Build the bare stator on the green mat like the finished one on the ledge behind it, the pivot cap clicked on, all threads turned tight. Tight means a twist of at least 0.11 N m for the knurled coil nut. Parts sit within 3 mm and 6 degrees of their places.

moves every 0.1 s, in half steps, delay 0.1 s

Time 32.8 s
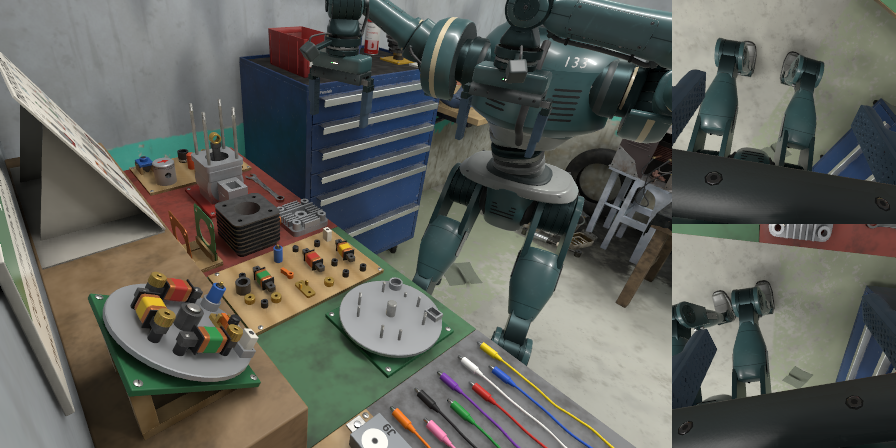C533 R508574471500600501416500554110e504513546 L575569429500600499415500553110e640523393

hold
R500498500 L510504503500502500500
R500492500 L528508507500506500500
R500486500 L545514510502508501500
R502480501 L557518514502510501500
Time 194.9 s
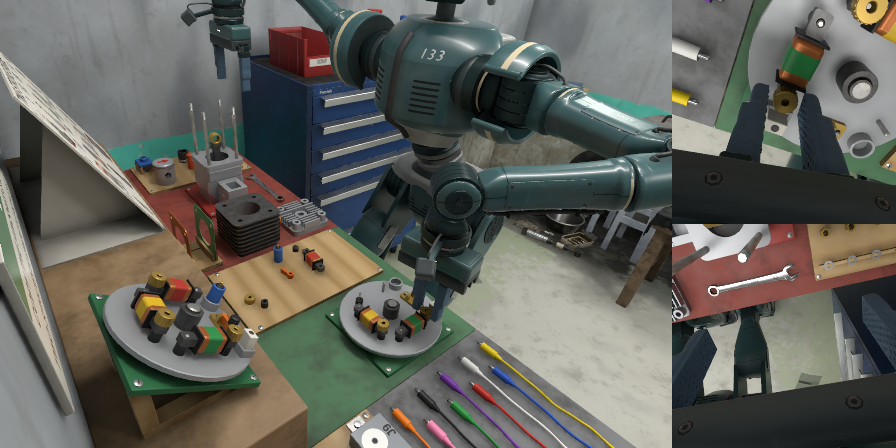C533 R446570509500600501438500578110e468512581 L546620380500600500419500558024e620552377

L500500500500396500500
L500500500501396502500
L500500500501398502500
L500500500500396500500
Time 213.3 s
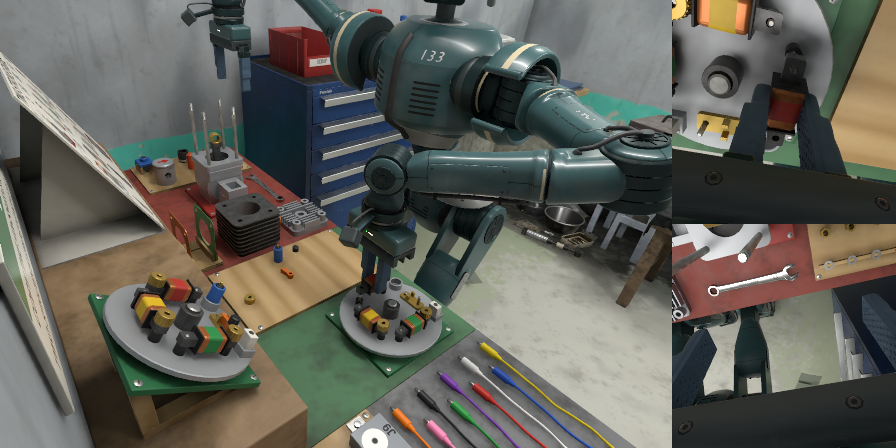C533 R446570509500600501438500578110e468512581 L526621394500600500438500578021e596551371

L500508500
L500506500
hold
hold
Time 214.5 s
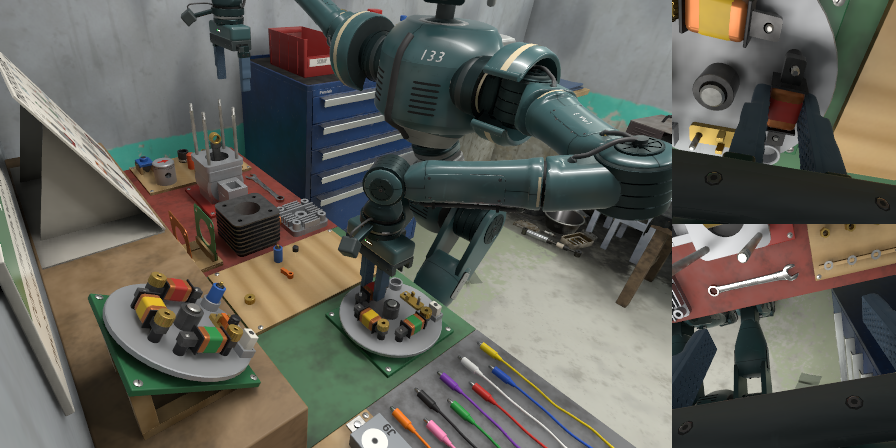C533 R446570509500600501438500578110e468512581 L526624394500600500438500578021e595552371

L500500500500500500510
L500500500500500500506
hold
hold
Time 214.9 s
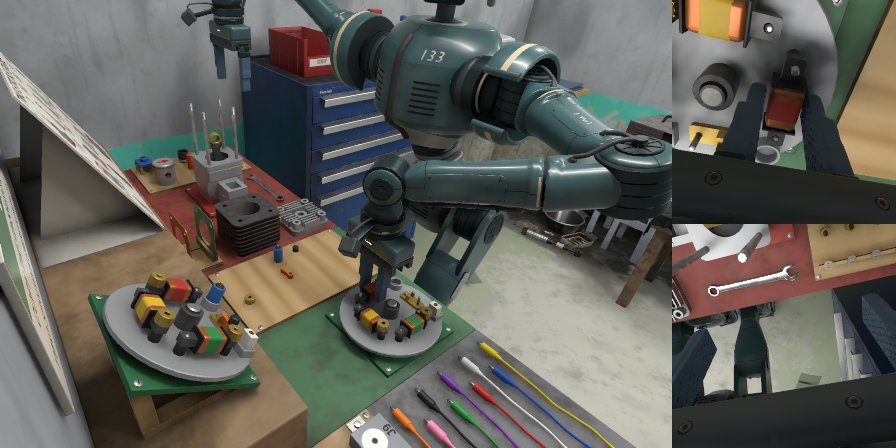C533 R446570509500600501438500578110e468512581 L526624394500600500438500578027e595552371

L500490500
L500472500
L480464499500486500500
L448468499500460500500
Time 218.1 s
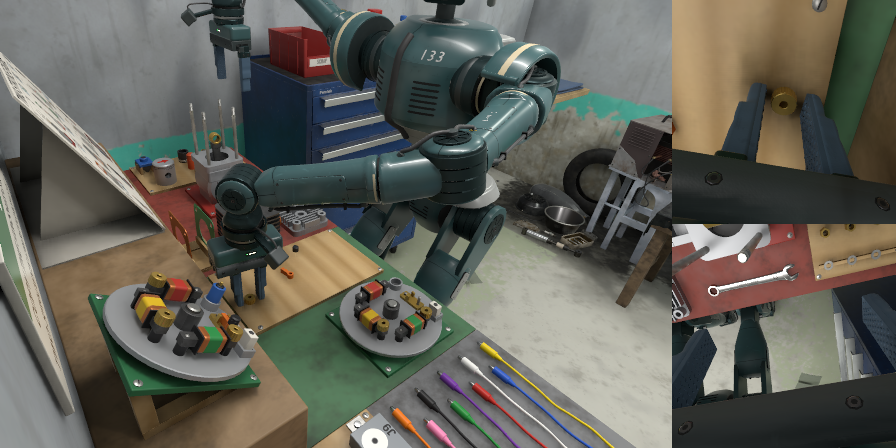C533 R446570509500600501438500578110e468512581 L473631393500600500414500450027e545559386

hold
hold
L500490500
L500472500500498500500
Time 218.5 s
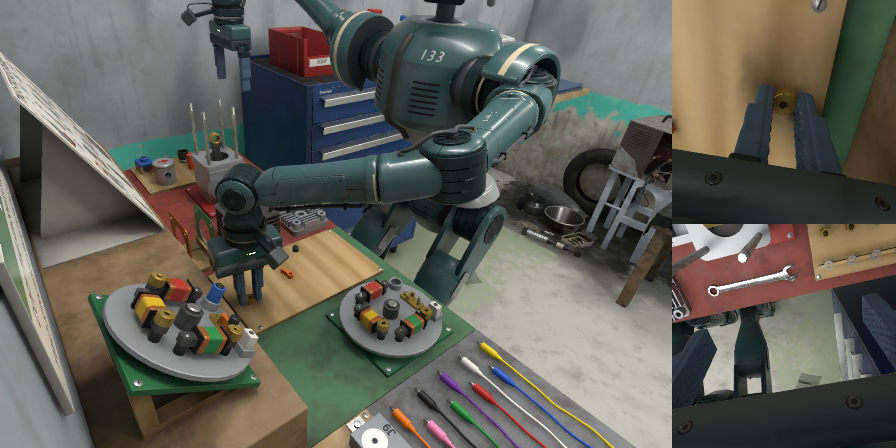C533 R446570509500600501438500578110e468512581 L473630393500600500414500450017e545559386

L504448500500490500500
L511430500500478500500
L521428498500458500500
L532442498500434500500
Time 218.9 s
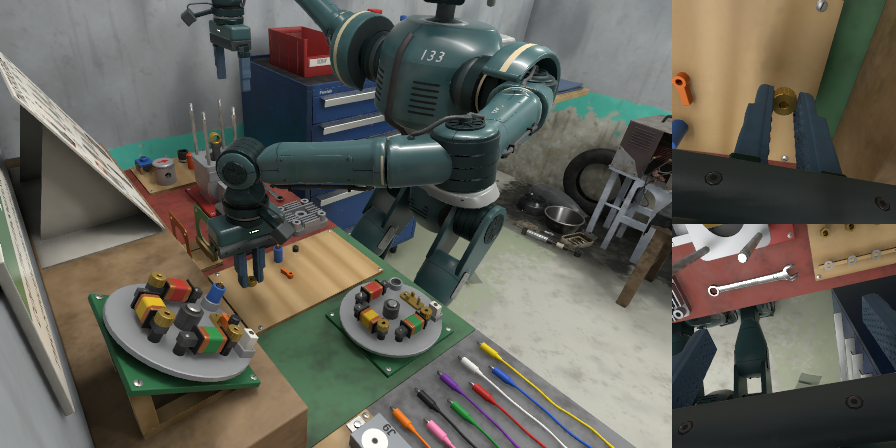C533 R446570509500600501438500578110e468512581 L475617392500600500424499435017e549552383

L538462498501418497500
L542482496501412497500e537480481
L542496498500408500500
L542500498500406500500
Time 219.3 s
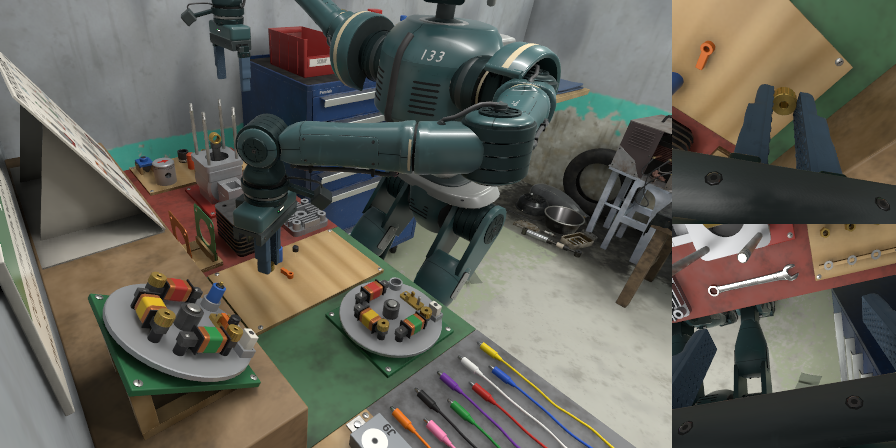C533 R446570509500600501438500578110e468512581 L484612392500600500480500402017e557547379

L544500497502406499500
L544500497501406497500
L543500495501406497500
L542500496500406500500
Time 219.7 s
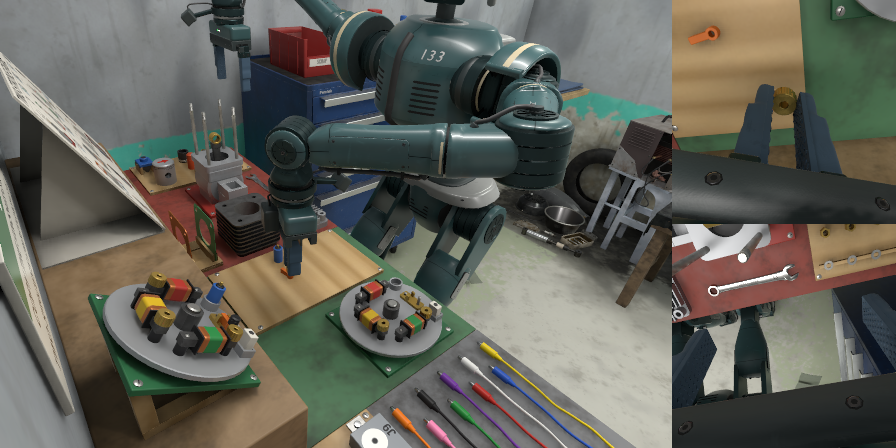C533 R446570509500600501438500578110e468512581 L493611391500600500549500413017e566547375

L544500497500406500500
L544500497499406498500e541488490
L542500496501406497500
L542500496502406499500
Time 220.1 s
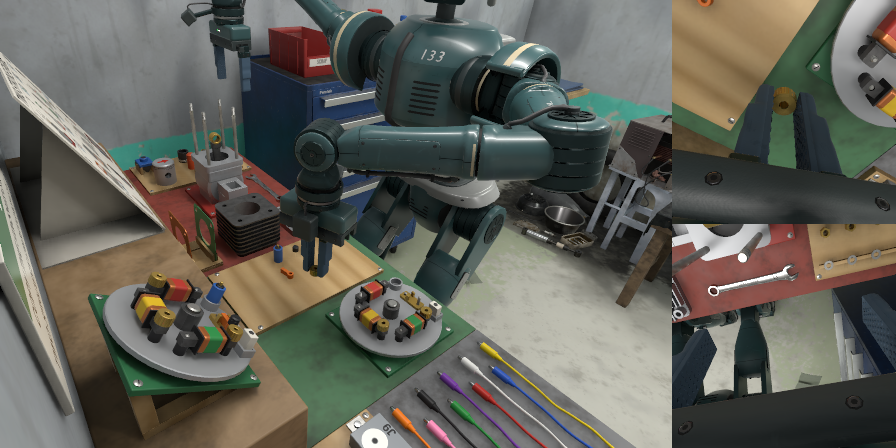C533 R446570509500600501438500578110e468512581 L503611391500600500594500466017e575545373

L544500497500406500500
L544500497500406500500
L542500498500406500500
L542502496501408497500
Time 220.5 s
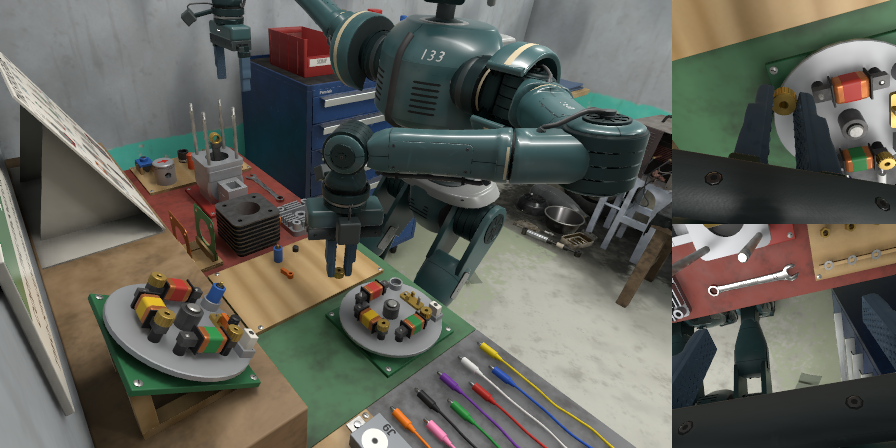C533 R446570509500600501438500578110e468512581 L512612390499600500596501527017e583546372

L540506497501416497500e538498498
L533512497500428500500e534498499
L522520500500450500500
L509528501502478499500
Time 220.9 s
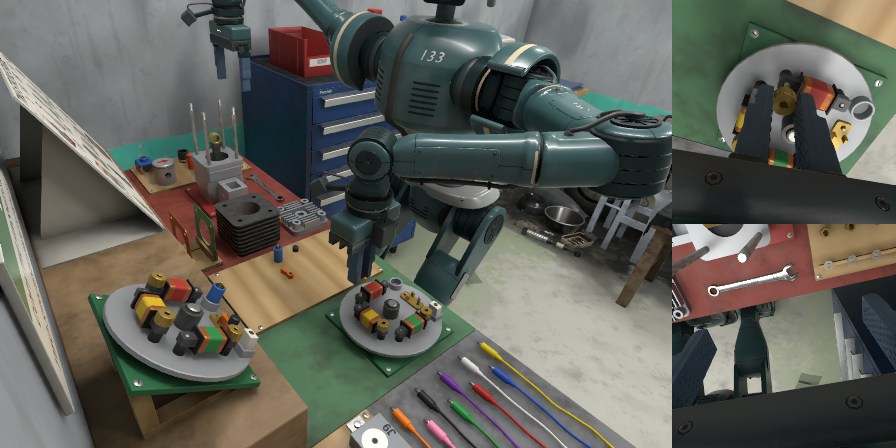C533 R446570509500600501438500578110e468513581 L520614390500600500563500578017e591546371

L502524499
L499512498500500500500
hold
L500500500
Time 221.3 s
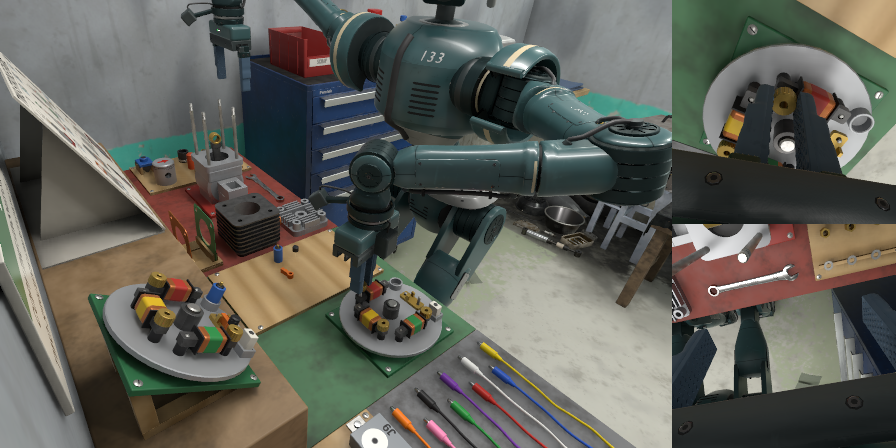C533 R446570509500600501438500578110e468513581 L520617390500600500561500579017e591548371

hold
hold
Re498492501 L500504500e497494499
L502510499
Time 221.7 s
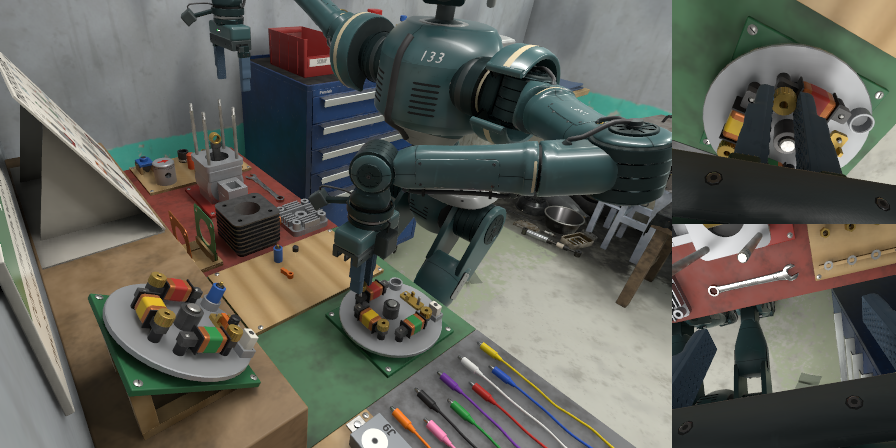C533 R446569509500600501438500578110e468512581 L520618390500600500561500579017e591547371

L502512499
L500510500
L500508500
L500510500
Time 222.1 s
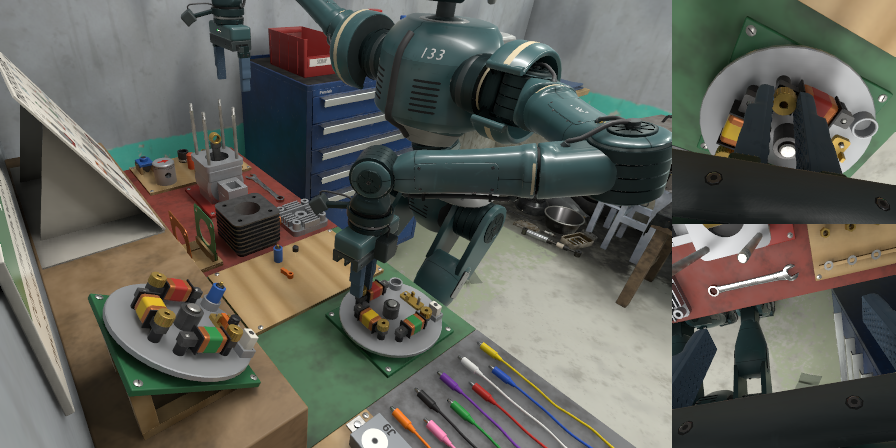C533 R446570509500600501438500578110e467512581 L520620390500600500561500579017e591548371

hold
hold
hold
L500506500498546501500
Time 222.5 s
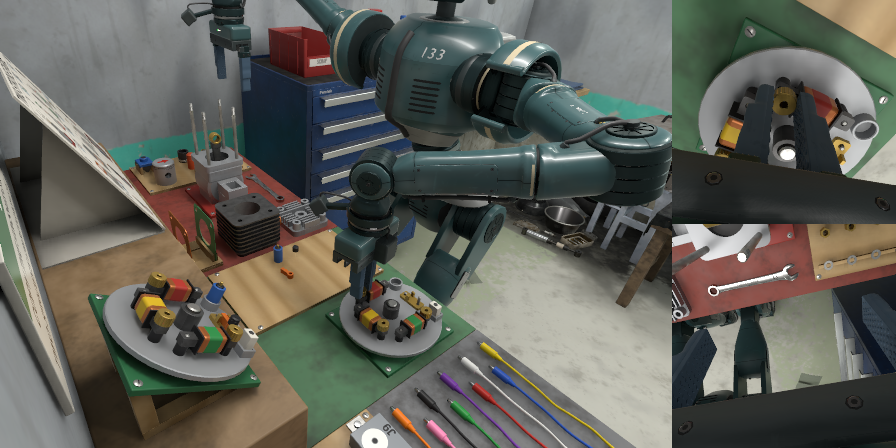C533 R446570509500600500438500578110e467512581 L520620390500600500561500579017e591548371

L500506500498592501500
L500506500500608500500e500496500
L500504500500610500500
L500504500500612500500
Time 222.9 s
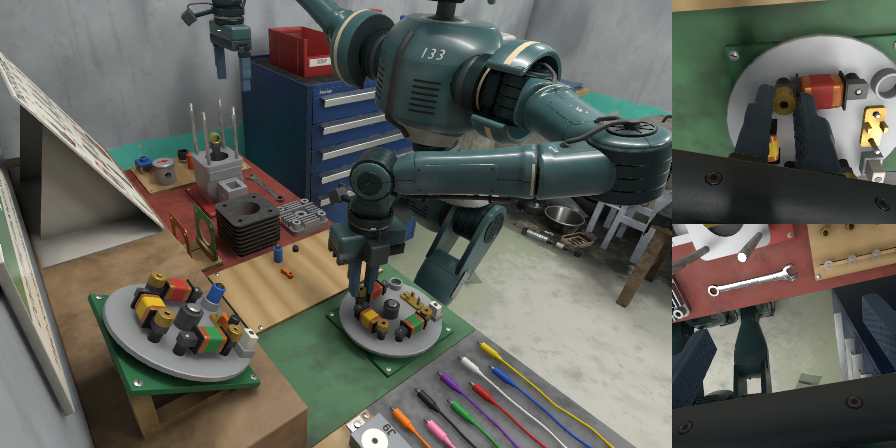C533 R446570509500600501438500578110e468512581 L520620390500600500599500517017e591547371

L500504500500612500500
L500504500498612501500e500496500
L500504500498612501500
L500504500500612500500
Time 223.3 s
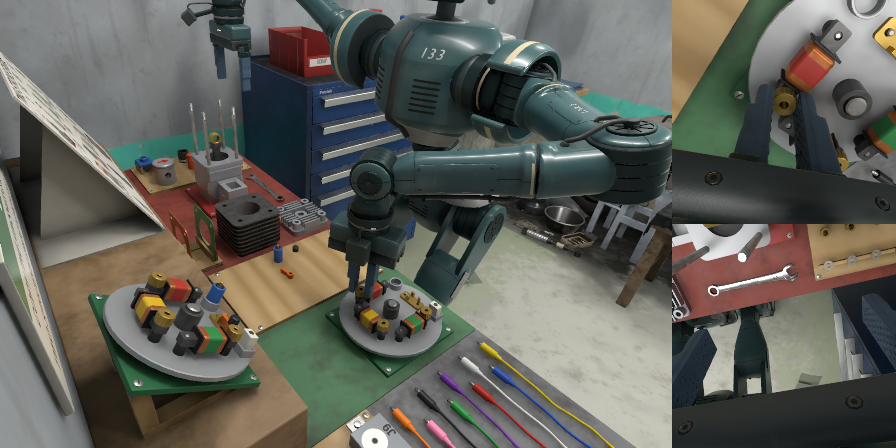C533 R446570509500600500438500578110e468512581 L520620390500600500578500438017e591547371

L500504500500612500500
L500504500500612500500e500496500
L500504500500612500500
L500504500500612500500
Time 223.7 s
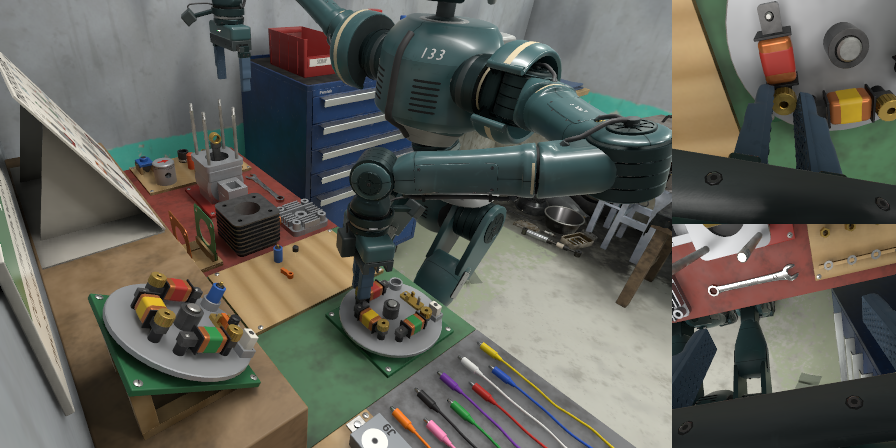C533 R446570509500600501438500578110e468512581 L520620390500600500507500400017e591547371

L500504500500612500500
L500504500498612501500e500496500
L500504500498612501500
L500504500500612500500
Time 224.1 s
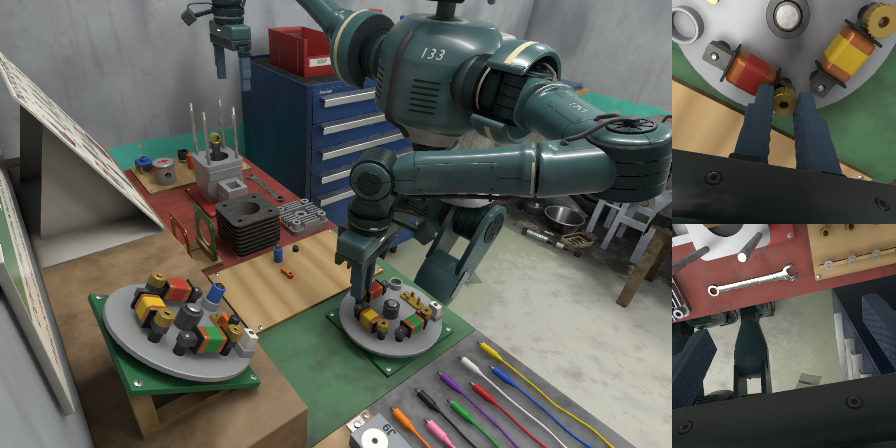C533 R446570509500600500438500578110e468512581 L520620390500600500430500428017e591547371

L500504500500612500500
L500504500500612500500e500496500
L500504500500612500500
L500504500498612501500
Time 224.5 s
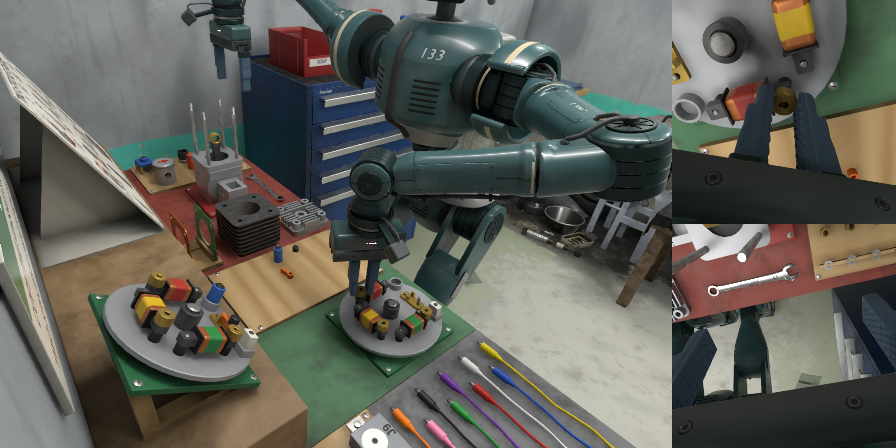C533 R446570509500600501438500578110e468512581 L520620390500600500400500504017e591546371

L500504500498612501500
L500504500500612500500e494496500
L500504500499612498500
L500504500500610500500
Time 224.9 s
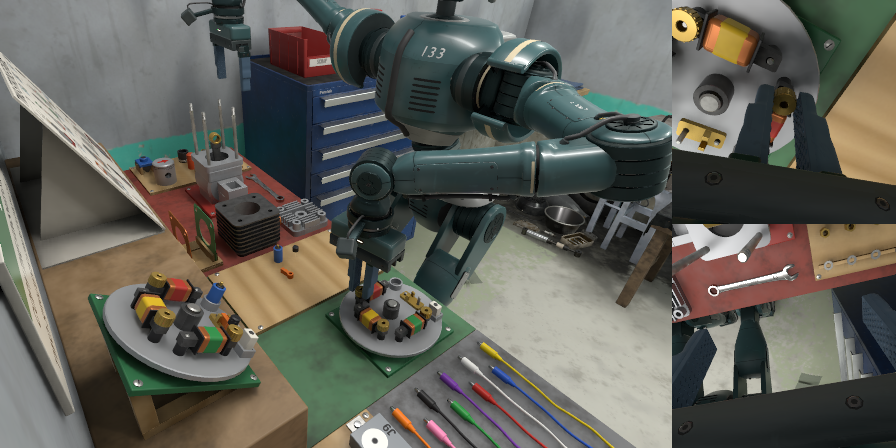C533 R446569509500600501438500578110e467511581 L520620390500600500436500577017e590546371

L500504500500608500500
L500504500500598500500
L500504500500584500500e498496501
L500504500500550500500
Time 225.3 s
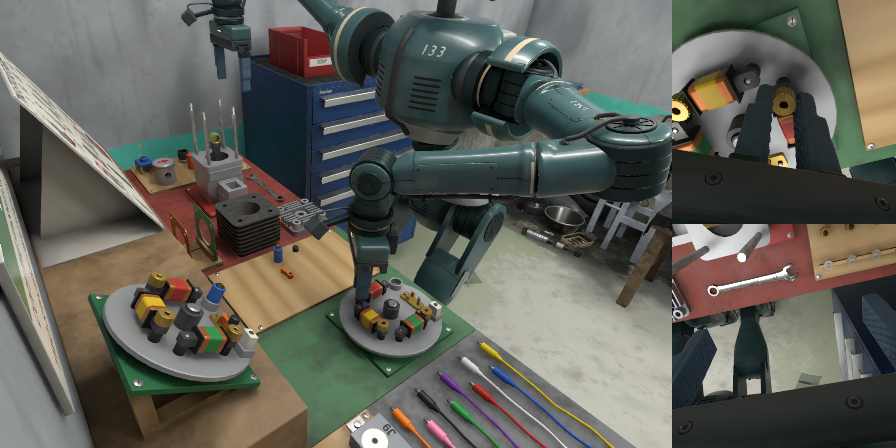C533 R446570509500600501438500578110e467511581 L520620390500600500497500600017e591547371

hold
hold
hold
L500500500500494500510
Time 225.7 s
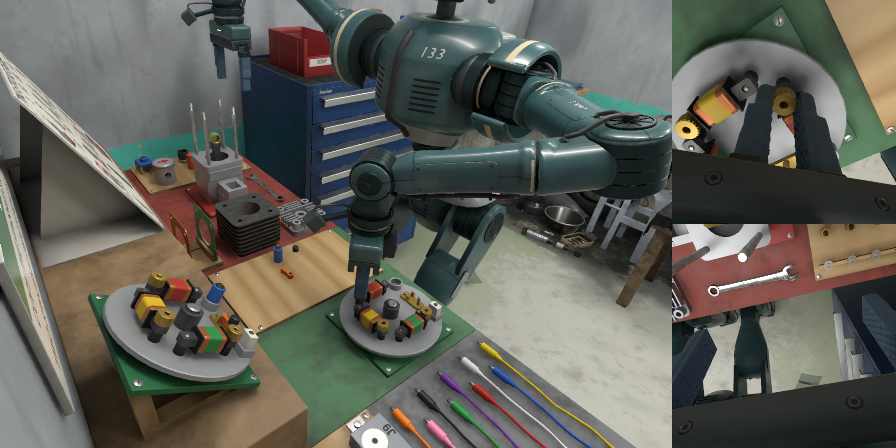C533 R446569509500600500438500578110e467511581 L520620390500600500512500599017e590546371

L500498500500482500507
L500498500500444500500
L500498500500408500500
L500500500500394500500
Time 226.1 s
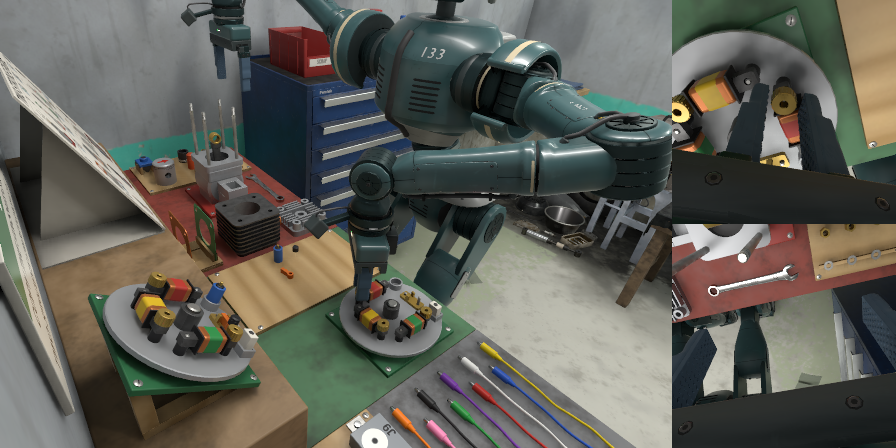C533 R446570509500600501438500578110e467511581 L520620390500600500482500598024e591546371

L500500500500390500500e500496500
L500500500500390500500
L500500500500390500500
L500500500502390499500
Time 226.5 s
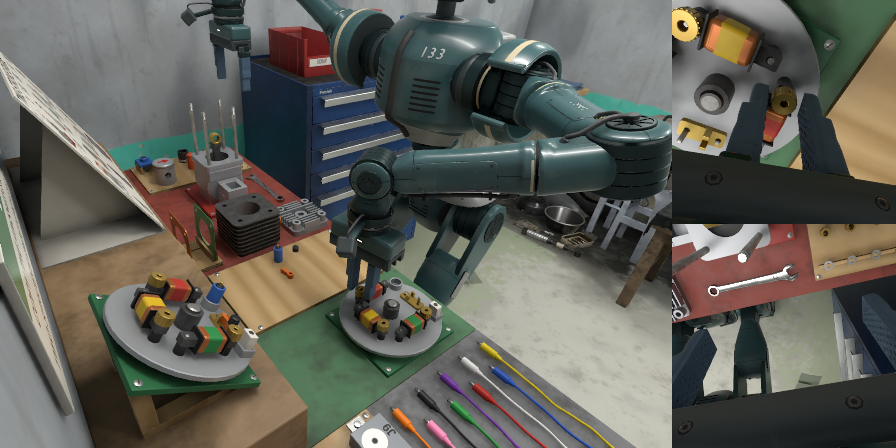C533 R446570509500600501438500578110e467511581 L520620390500600500410500544024e590546371

L500500500502390499500e500498500
L500500500500390500500
L500500500500390500500
L500500500500390500500
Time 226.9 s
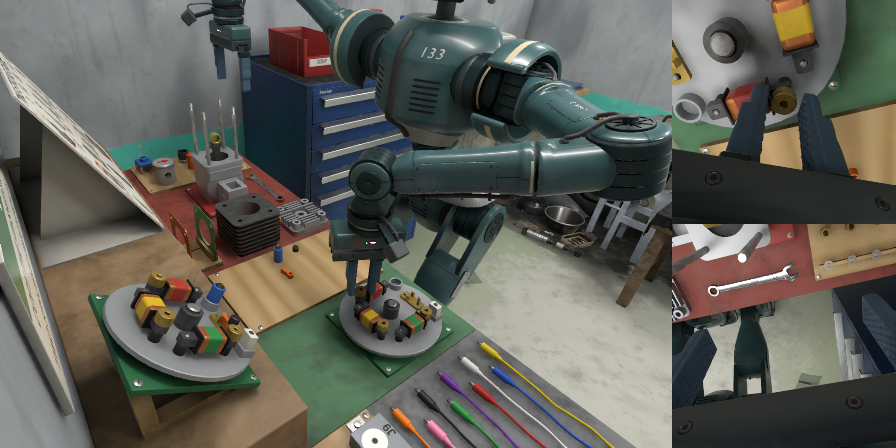C533 R446570509500600501438500578110e467511581 L520620390500600500407500463024e591547371

L500500500500390500500e500498500
L500500500500390500500
L500500500500390500500
L500500500500388500500
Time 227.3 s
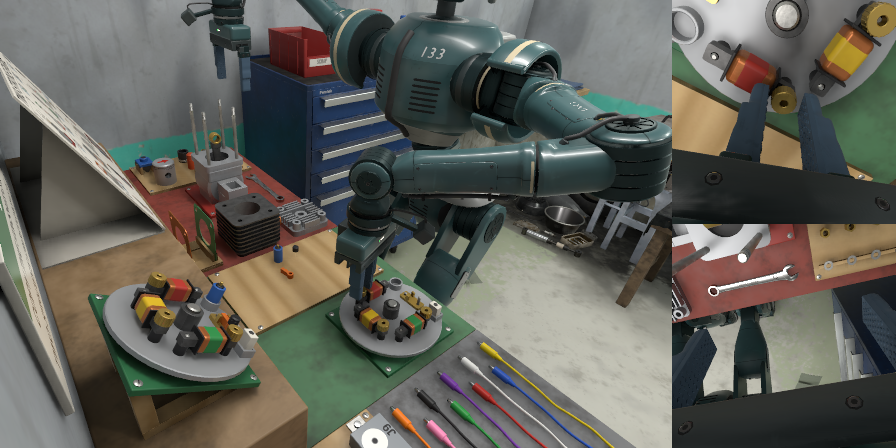C533 R446570509500600501438500578110e467511581 L520620390500600500455500411024e591547371

L500500500500390500500e500496500
L500500500500390500500
L500500500500390500500
L500502500500390500500
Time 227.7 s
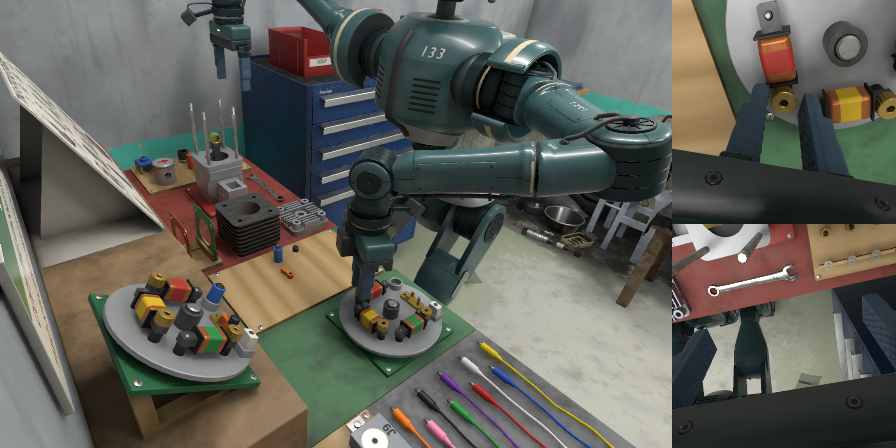C533 R446570509500600501438500578110e467511581 L520620390500600500546500411024e591547371

L500500500500390500500e500498500
L500500500500390500500
L500500500500390500500
L500500500500390500500
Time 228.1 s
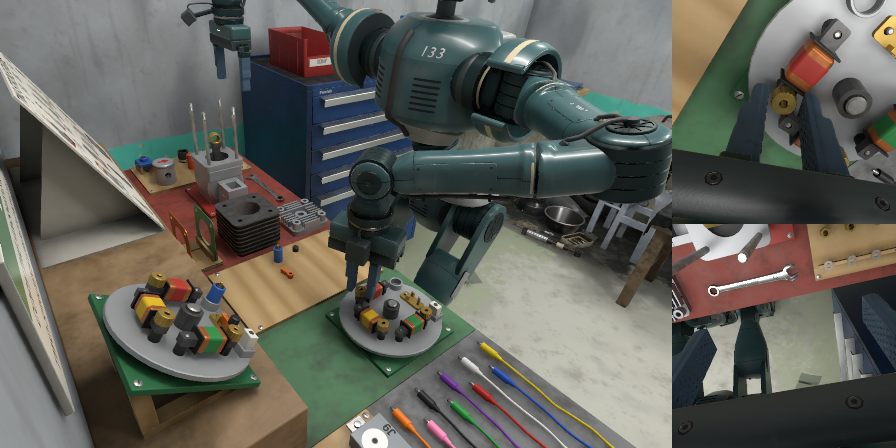C533 R446570509500600501438500578110e467511581 L520620390500600500593500464024e591547371

L500500500500388500500e500498500
L500500500500390500500
L500500500500390500500
L500500500500392500500
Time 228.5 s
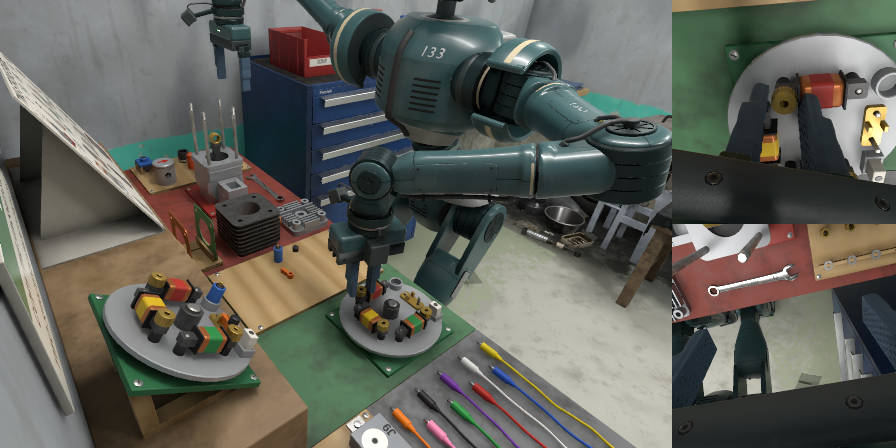C533 R446570509500600501438500578110e467511581 L520620390500600500584500555024e591548371

Re502500499 L502500499502402499500e500498500
L500500500502440499500
L500500500500480500500
L500500500
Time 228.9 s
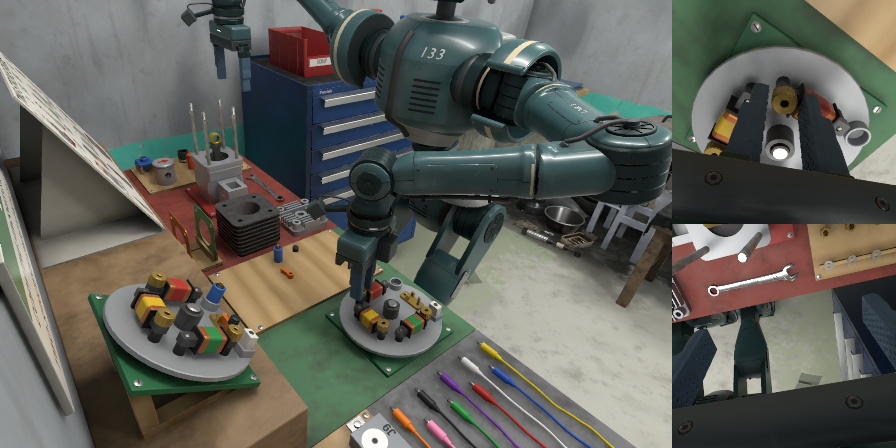C533 R446570509500600501438500578110e468511581 L520620390500600500550500587024e591547371

hold
L500500500500502500476
L500500500500506500500
L500500500500518500500
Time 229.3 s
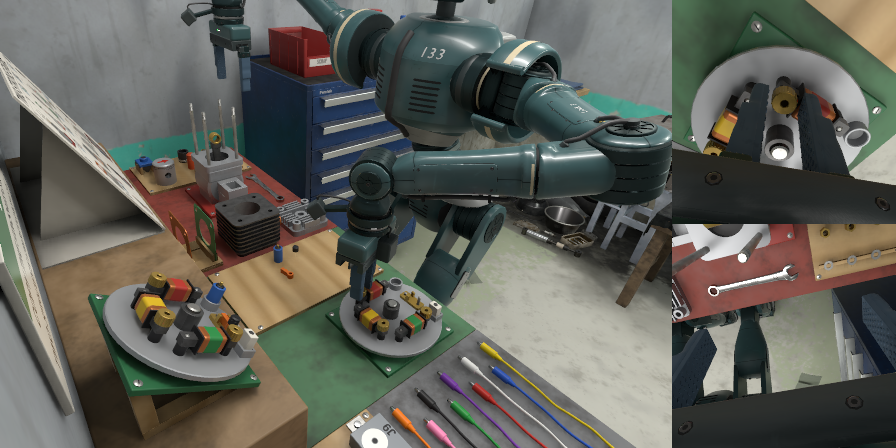C533 R446570509500600501438500578110e468511581 L520620390500600500551500586020e591547371

L500500500500554500500
L500500500500590500500
L500500500500606500500e500496500
L500500500500610500500
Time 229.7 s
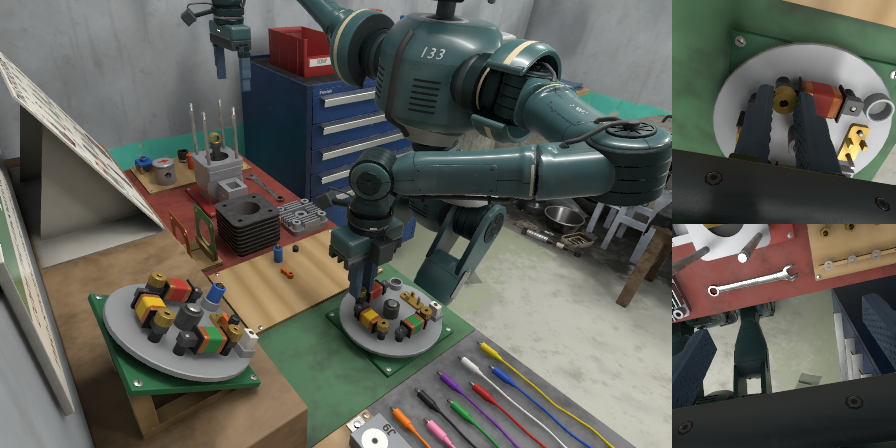C533 R446570509500600501438500578110e468511581 L520620390500600500590500543017e591547371

L500500500500612500500
L500500500500610500500
L500500500500610500500e500494500
L500500500500610500500
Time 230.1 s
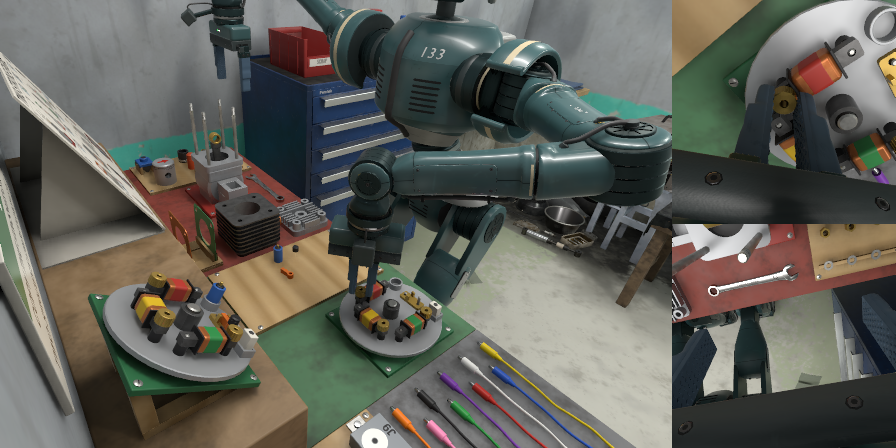C533 R446570509500600501438500578110e468511581 L520620390500600500593500462017e591547371

L500500500500610500500
L500500500500610500500
L500500500500612500500e500494500
L502500499500610500500
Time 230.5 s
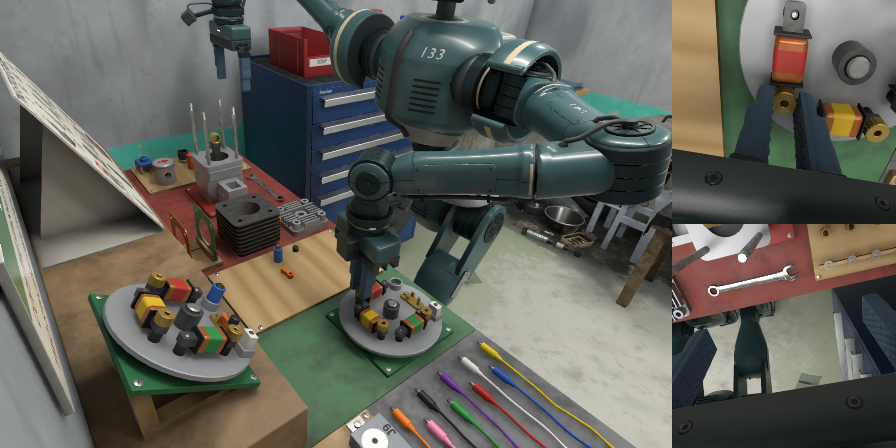C533 R446570509500600501438500578110e468511581 L520620390501600500544500410017e590547371

L502498499501610502500
L502498499501610502500
L502498499500610500500e498492501
L502498499498612501500
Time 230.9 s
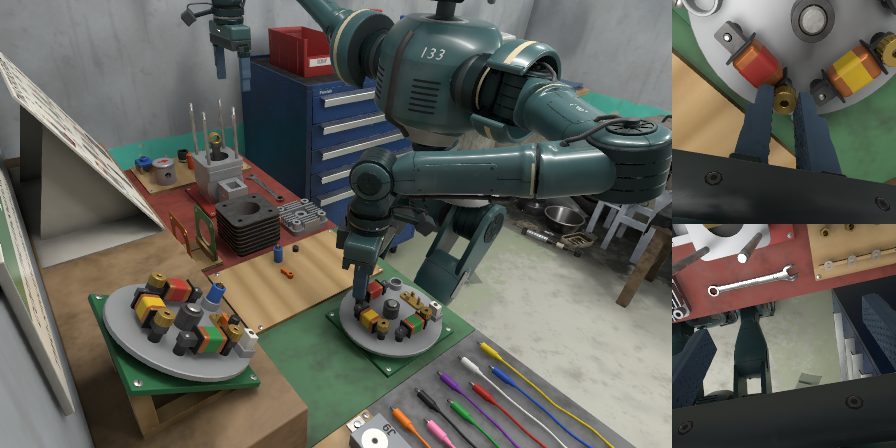C533 R446570509500600501438500578110e468511581 L520620390500600500453500412017e591546371

L502498499498612501500
L502498499498610501500
L502498499499610498500
L501498497499610498500e500492500
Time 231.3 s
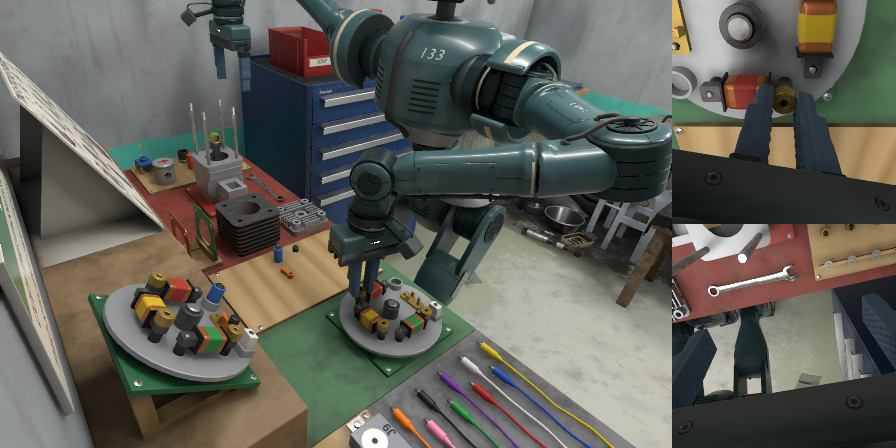C533 R446570509500600501438500578110e468511581 L520620390500600500403500476017e591547371

L501498497500610500500
L499498498498610501500
L499498498498610501500
L499498498498610501500e502496499
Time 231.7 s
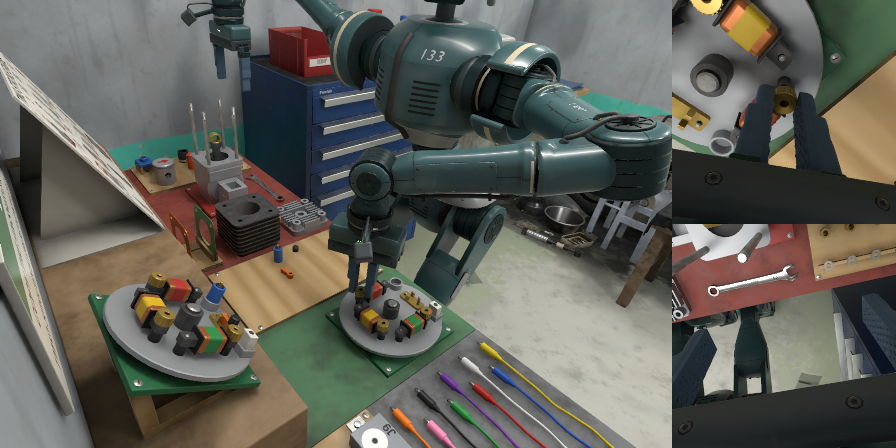C533 R446570509500600501438500578110e468512581 L520620390500600500417500556017e591547371

L499498498500612500500
L499498498500610500500
L499498498498608501500e498494501
L500498500498600501500
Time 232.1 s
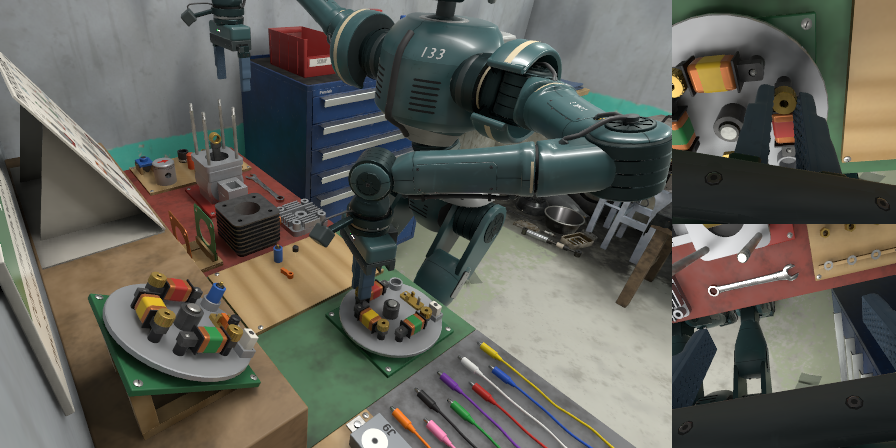C533 R446570509500600501438500578110e468511581 L520620390500600500485500599017e590546371

L500498500500562500500
L500498500500522500500
hold
hold
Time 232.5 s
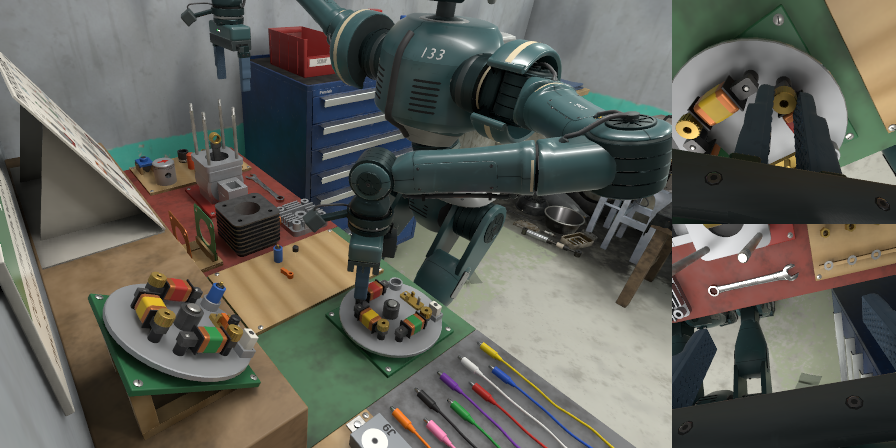C533 R446570509500600501438500578110e468511581 L520620390500600500513500599017e590546371

hold
hold
L500496500
hold
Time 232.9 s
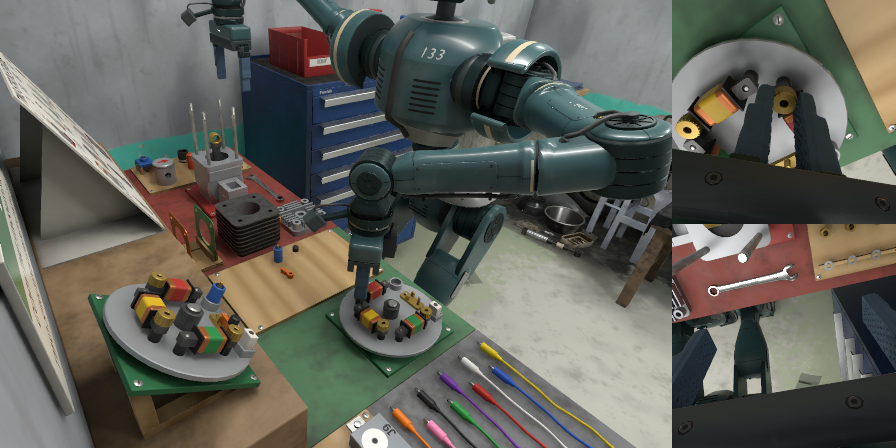C533 R446570509500600501438500578110e468511581 L520620390500600500513500599017e590546371

hold
L500496500500494500510
L500496500500482500507
L500500500500446500500
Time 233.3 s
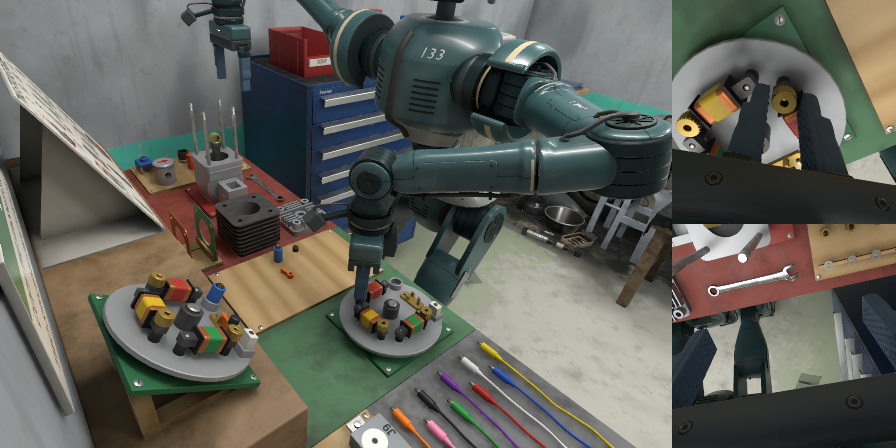C533 R446570509500600501438500578110e468511581 L520620390500600500509500600026e590546371

L500502500500410500500
L500500500500392500500
L500500500500390500500e500496500
L500500500500390500500
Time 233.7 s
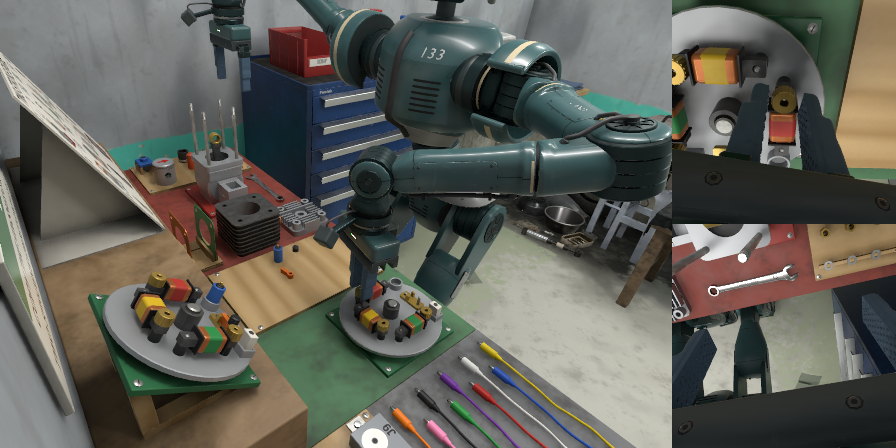C533 R446570509500600501438500578110e468511581 L520620390500600500437500577024e590546371

L500500500500390500500
L501500502500390500500
L500500500501390502500e500498500
Re498502501 L500500500501390502500
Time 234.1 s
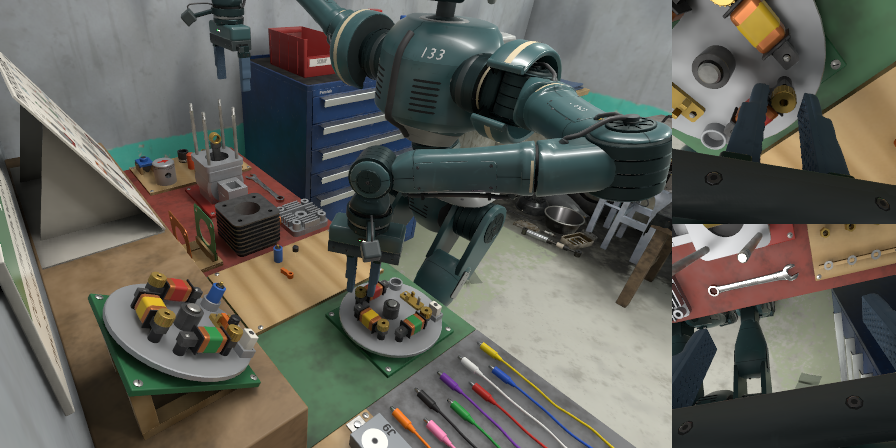C533 R446569509500600501438500578110e468511581 L520620390500600500400500505024e591546371

L500502500502390499500e500498500
L500502500502390499500
L500498500500390500500
L502500499500390500500
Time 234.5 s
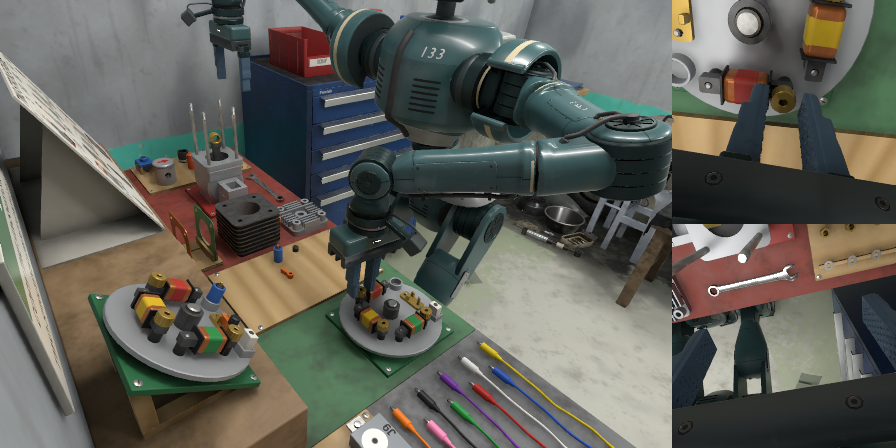C533 R446570509500600501438500578110e467511581 L520620390500600500429500430024e591546371

L500500500500388500500
L500500500500388500500e500496500
L500500500500390500500
L500500500500390500500
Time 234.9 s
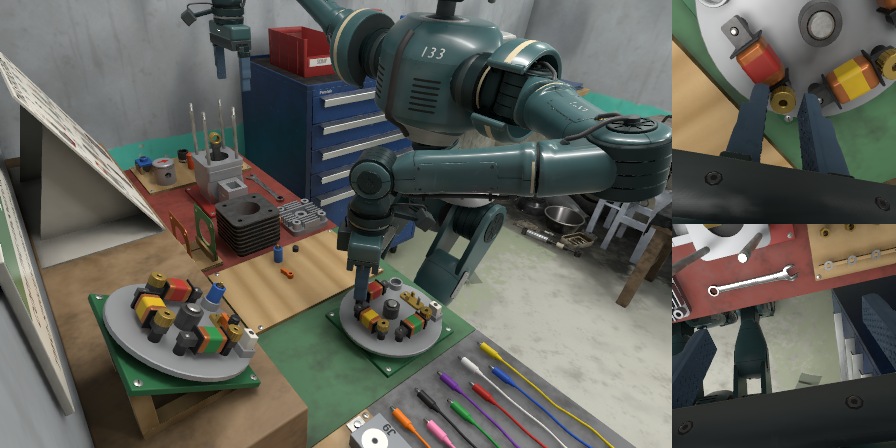C533 R446570509500600501438500578110e467511581 L520620390500600500495500400024e591547371

L500500500500390500500
L500500500500390500500e500498500
L500500500500390500500
L500498500500390500500
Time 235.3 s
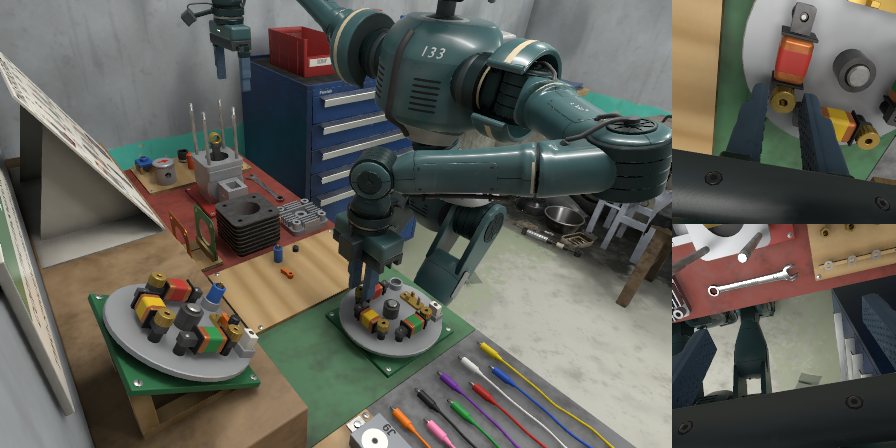C533 R446570509500600501438500578110e467511581 L520620390500600500570500429024e591547371

L500500500500390500500
L500500500500390500500e500498500
L500500500500388500500
L500500500500390500500
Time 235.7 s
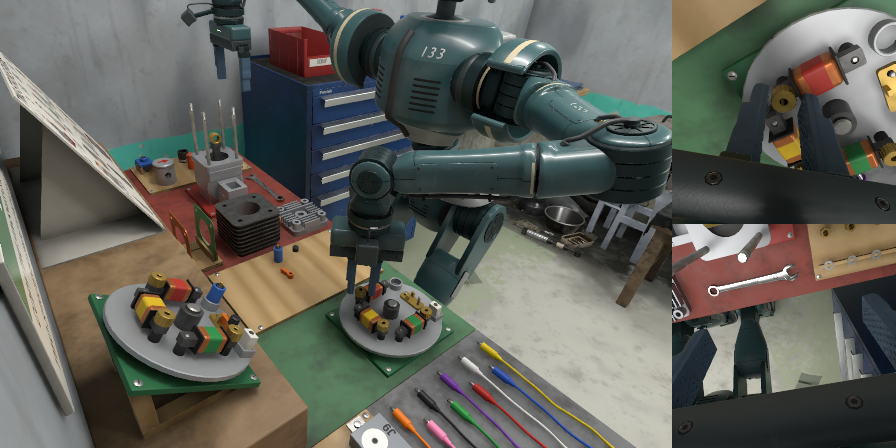C533 R446570509500600501438500578110e467511581 L520620390500600500600500505024e591547371

L500500500502390499500e500500500
L500500500500390500500
L500500500500402500500
L500500500500440500500
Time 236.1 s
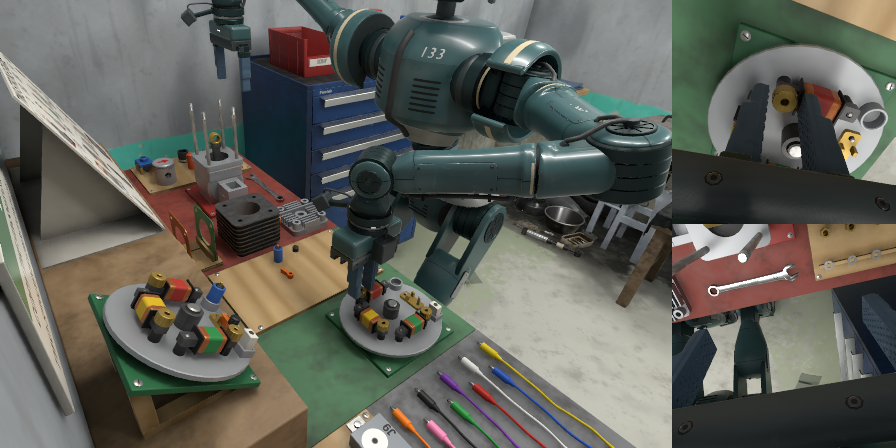C533 R446570509500600501438500578110e467511581 L520620390500600500565500576024e591547371

L500500500500478500500
hold
hold
hold
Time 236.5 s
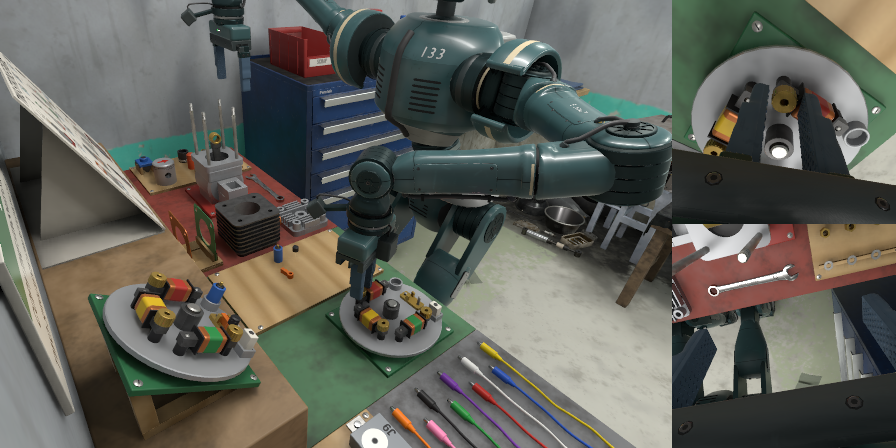C533 R446570509500600501438500578110e467511581 L520620390500600500550500587024e591548371

hold
L500502500
hold
hold
